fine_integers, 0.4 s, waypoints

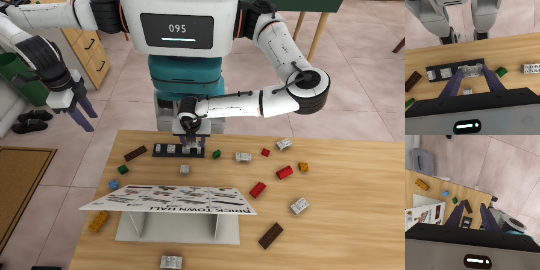R 319 -298 217, 0 0 -100, -99 -17 0, 48. L 285 47 64, -16 0 -99, -5 100 1, 62. Base. Camera 697 110 741, -56 -4 -83, -8 100 1
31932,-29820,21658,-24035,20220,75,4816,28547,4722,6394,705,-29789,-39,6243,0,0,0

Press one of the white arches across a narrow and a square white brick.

31941,-29803,21713,-24027,20219,73,4816,28641,4501,5272,716,-29838,36,5243,-1,0,0
